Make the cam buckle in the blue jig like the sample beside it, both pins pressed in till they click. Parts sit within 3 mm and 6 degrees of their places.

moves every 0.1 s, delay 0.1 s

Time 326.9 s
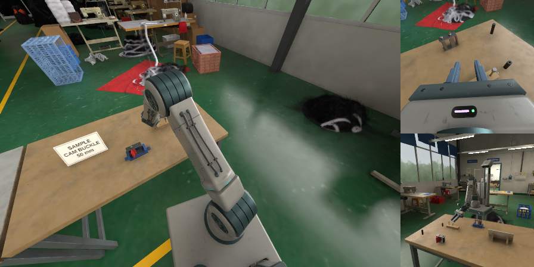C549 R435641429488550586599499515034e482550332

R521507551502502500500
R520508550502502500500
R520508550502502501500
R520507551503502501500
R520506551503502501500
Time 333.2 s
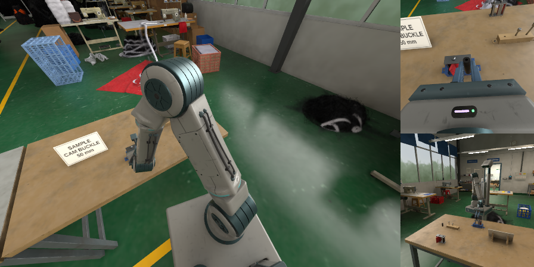C549 R420647356453553570583500556015e486536314

R499516503500500500500
R499508502
hold
hold
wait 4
R500502501
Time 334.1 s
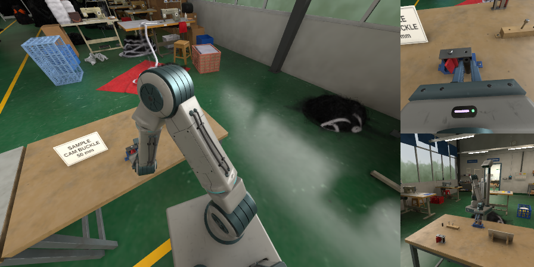C549 R419652357453553570583500556015e483540318

R499504501
R498505501
R498504501
R500503501
R501503500
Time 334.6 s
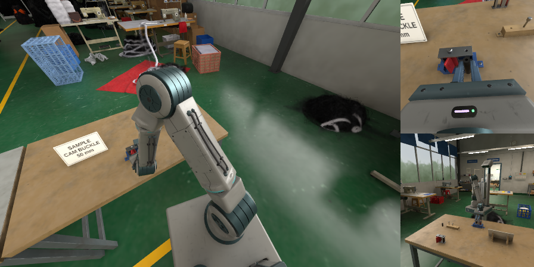C549 R419654358453553570583500556015e481542320

R500503500
R500503500
R500503500
R500503500
R500500500
